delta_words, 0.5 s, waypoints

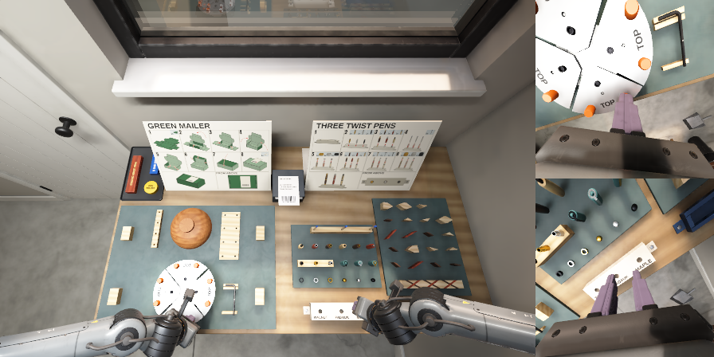R 280 832 -95, 0 100 0, 89 0 -46, 27. L -239 864 -130, 0 100 1, 87 0 -50, 0. Base. Head 0 69. Camera 1812, 0 93 36, 100 0 0

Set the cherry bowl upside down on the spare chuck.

R right 0 L left 1 up 8 tipaway 0
